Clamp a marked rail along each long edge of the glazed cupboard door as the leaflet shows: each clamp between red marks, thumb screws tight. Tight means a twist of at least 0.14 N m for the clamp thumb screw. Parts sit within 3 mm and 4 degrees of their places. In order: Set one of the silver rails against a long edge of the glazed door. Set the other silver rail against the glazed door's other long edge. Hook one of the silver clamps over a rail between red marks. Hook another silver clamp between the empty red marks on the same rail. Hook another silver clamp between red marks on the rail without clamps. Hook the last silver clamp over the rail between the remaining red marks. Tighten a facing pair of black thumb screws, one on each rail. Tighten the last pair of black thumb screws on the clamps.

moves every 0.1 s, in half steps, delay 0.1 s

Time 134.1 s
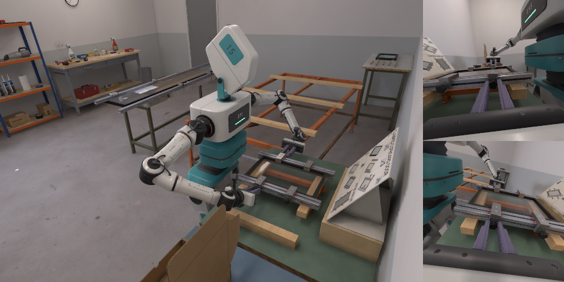C528 R542699496553541574582498443022e438640457 L590699565443498418418499557022e605650671

R501510502520502535500 L501510502481500467500
R501510502513500525500 L501512502487500475500
R503512500505502514500
R503512500500502507500
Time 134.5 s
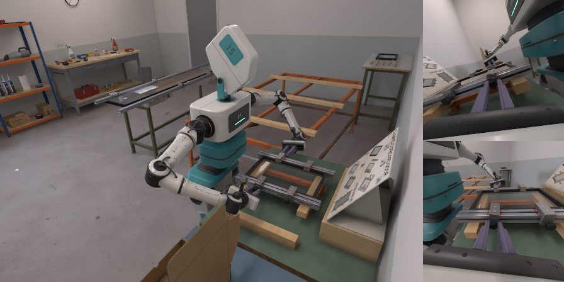C528 R542699496545540580581521444022e444641454 L591699565443498418420521556022e604651671

L498512501504500495500
hold
hold
R503508500490502493500 L500508503511500509500
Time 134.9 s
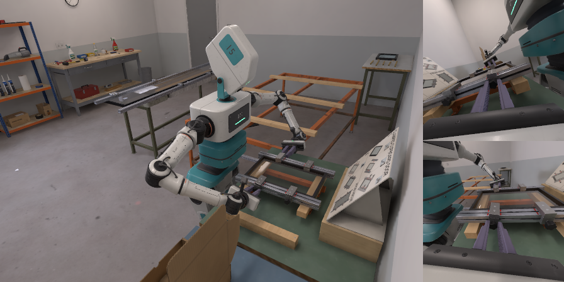C528 R542699496545540580580521444022e444641454 L591699565443498418420522556022e604651671

R503504500482502481510 L500504503519500521510
R503502500485500486509 L500502503516500516509
R501500502494500495500
hold
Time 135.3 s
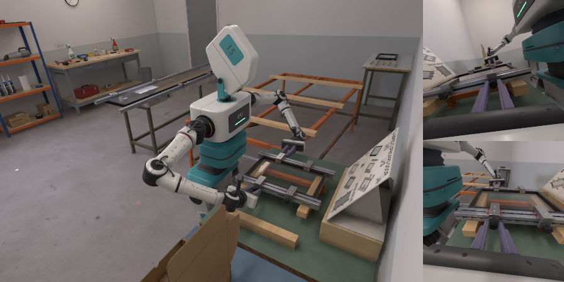C528 R542699496549542576582509443032e441640455 L590699565443500418418509557023e604650672

hold
hold
hold
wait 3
R495500493495500503519 L507498510500500500519
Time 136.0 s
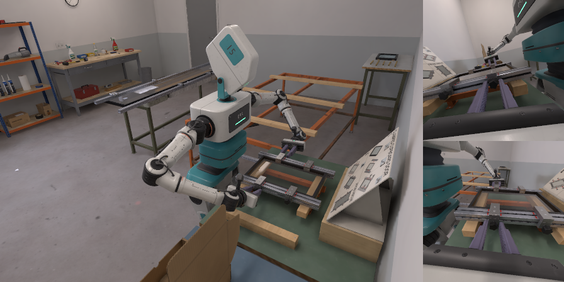C528 R542699496549542576581509443031e441640455 L591699566443500418418509557031e604650672

R490496485490498507540 L515494521502500499540
R481488477482498513540 L516480530509500496540
R476480473476498515540 L513464532517498490540
R473456480474498516540 L504450529524498485523
